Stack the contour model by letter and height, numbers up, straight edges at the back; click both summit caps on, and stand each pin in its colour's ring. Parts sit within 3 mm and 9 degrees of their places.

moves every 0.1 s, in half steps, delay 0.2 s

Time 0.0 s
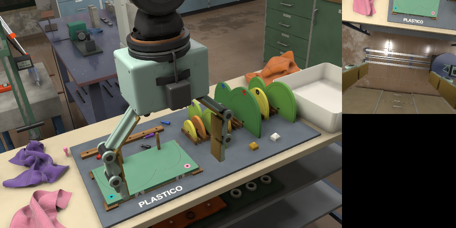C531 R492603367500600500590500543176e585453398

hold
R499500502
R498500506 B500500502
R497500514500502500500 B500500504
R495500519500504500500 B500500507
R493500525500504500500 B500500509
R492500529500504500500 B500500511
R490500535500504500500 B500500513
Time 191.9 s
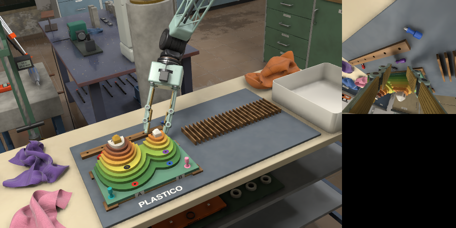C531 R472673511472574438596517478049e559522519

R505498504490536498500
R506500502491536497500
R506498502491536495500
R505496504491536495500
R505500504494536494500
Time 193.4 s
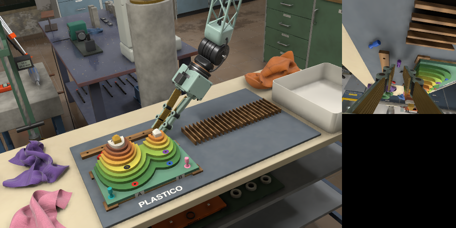C531 R476673513437571468545500411028e565504515

R496506501
R494514500
R490522498
R491524497
R492520497
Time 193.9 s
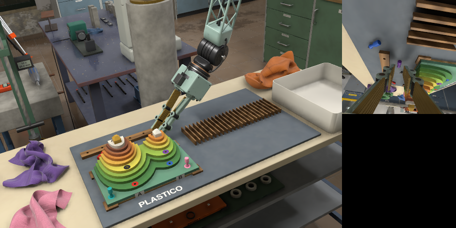C531 R475674513437571468546500411028e565505514

R496512499
R498504499
hold
hold
R500500500500502500472
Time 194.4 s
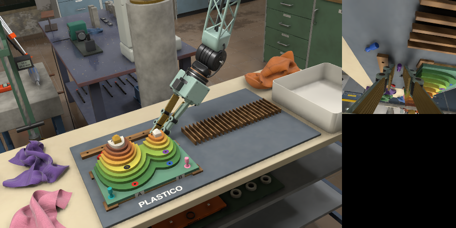C531 R473678513437571468546500411028e563509515

hold
hold
hold
hold
hold
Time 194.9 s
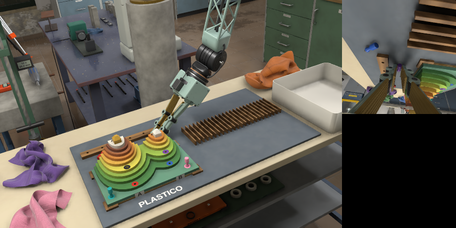C531 R473678513437571468545500411013e563508514

R500498500
R502490501501498498500
R506480500504498499500
R508464496512494496500
R508454490521492495500
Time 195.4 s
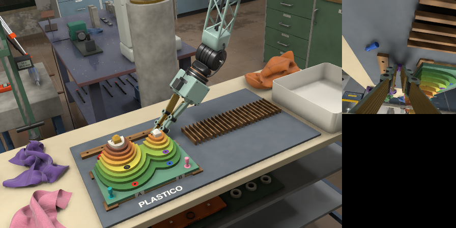C531 R474677513437571468546501411012e563508514

R505448485529488489500
R504448482536486490500
R503448480538484488500
R504448478538484488500
R504446478536484488500
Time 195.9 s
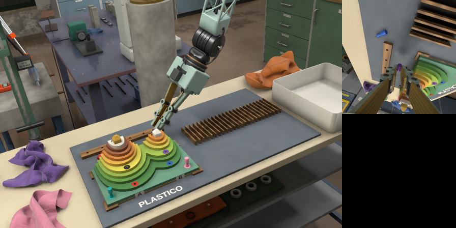C531 R475665510443579480554518418012e565492504

R503446480536484488500
R503448480536482488500
R504450476536482488500
R504454472536482488500
R507462464535482485500
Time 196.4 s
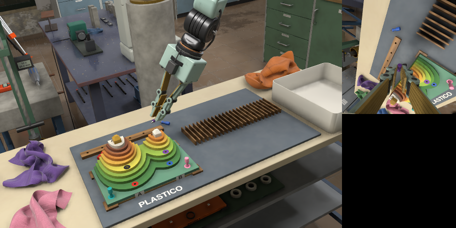C531 R476651505452588498568536436012e568475485

R508474456535482485500
R507478451533482484500
R511484447534480483500
R509484446534480483500
R507482447533480484500
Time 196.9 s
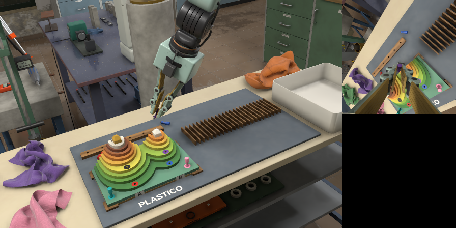C531 R477642495460590517581543460012e570466465

R515490448532482482500
R508494454532482482500
R507510458531482479500
R506528466530484477500
R504540472530484477500
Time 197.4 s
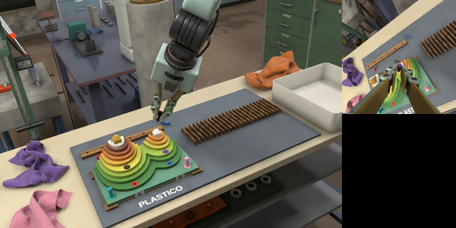C531 R480640482469588536592538487012e567464446

R503546475532484477500
R503546475532484477500
R503546475532486477500
R504548476530486477500
R504548478528488481500
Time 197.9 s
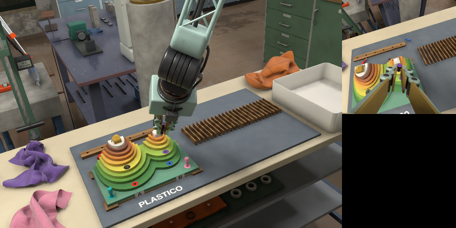C531 R481650475480581554598518509012e556476431

R503546480523488483500
R500536487517492489500
R500526494508496495500
R501514498
hold
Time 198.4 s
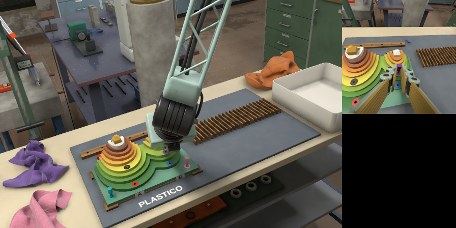C531 R482661471486572568598500519012e545493418

hold
hold
R500502500502500501500
R500504500
R500508500504500501500
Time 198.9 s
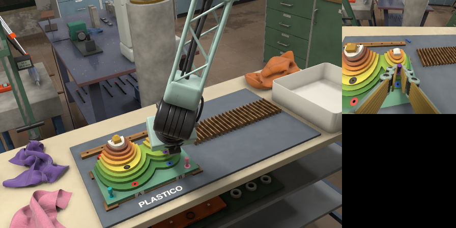C531 R482662471486571569598500520012e544495417

R500510500504500501500
R501512498504500501500
R501512498
R500512500
R500510500
